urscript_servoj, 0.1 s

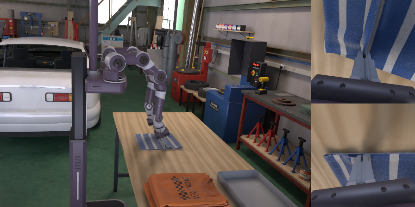R joints -11 82 36 65 0 -24 -78, 429 -115 850, 34 7 -94, -94 2 -34, 3. L joints -9 84 32 69 1 -25 98, 431 129 850, 34 -5 -94, -94 0 -34, 4. Torso joints 995. Base. Camera -103 -1874 1654, 24 93 -27, 97 -22 7
servoj([-0.1973, 1.4378, 0.6291, 1.1413, -0.0038, -0.4207, -1.3644]) # right
rq_move(248) # right
servoj([-0.1653, 1.4685, 0.5583, 1.2029, 0.0147, -0.4444, 1.7152]) # left
rq_move(244) # left
set_torso([0.995])
set_base([0.000, 0.000, 0.0000])

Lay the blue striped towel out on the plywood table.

servoj([-0.1999, 1.4423, 0.6306, 1.1391, -0.0007, -0.4251, -1.3641]) # right
rq_move(254) # right
servoj([-0.1654, 1.4741, 0.5589, 1.1996, 0.0153, -0.4476, 1.7148]) # left
rq_move(248) # left
set_base([0.000, 0.000, 0.0001])
